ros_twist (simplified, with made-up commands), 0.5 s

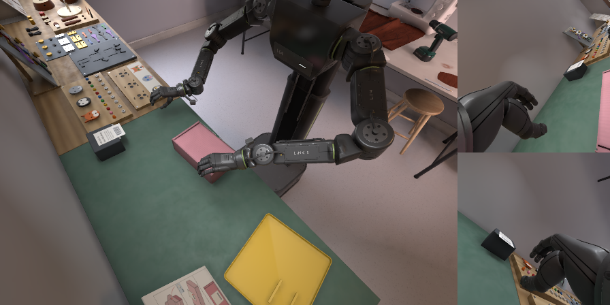R 583 -348 882, 66 -24 -71, 66 -24 71, 35, tips 13 16 104, 18 63 105, 4 63 105, -11 64 102, -23 66 92. L 640 113 971, 42 -32 -85, -68 51 -53, 35, tips 12 -15 105, 18 -63 105, 3 -63 105, -11 -64 102, -23 -66 92. Base. Camera 850 432 1629, -39 -41 -83, -76 65 4

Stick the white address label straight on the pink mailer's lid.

right_twist: {linear: {x: 0.000, y: 0.003, z: 0.002}, angular: {x: 0.00, y: 0.00, z: 0.00}}
right_gripper: {position: 0.035}
right_thumb: {thumb_x: 0.000, thumb_y: 0.000, thumb_z: 0.000}
right_index: {index_x: 0.000, index_y: 0.000, index_z: 0.000}
right_middle: {middle_x: 0.000, middle_y: 0.000, middle_z: 0.000}
right_ring: {ring_x: 0.000, ring_y: 0.000, ring_z: 0.000}
right_little: {little_x: 0.000, little_y: 0.000, little_z: 0.000}
left_twist: {linear: {x: 0.000, y: 0.004, z: 0.000}, angular: {x: 0.00, y: 0.00, z: 0.00}}
left_gripper: {position: 0.035}
left_thumb: {thumb_x: 0.000, thumb_y: 0.000, thumb_z: 0.000}
left_index: {index_x: 0.000, index_y: 0.000, index_z: 0.000}
left_middle: {middle_x: 0.000, middle_y: 0.000, middle_z: 0.000}
left_ring: {ring_x: 0.000, ring_y: 0.000, ring_z: 0.000}
left_little: {little_x: 0.000, little_y: 0.000, little_z: 0.000}
cmd_vel: {linear: {x: 0.150, y: 0.121}, angular: {z: -0.062}}
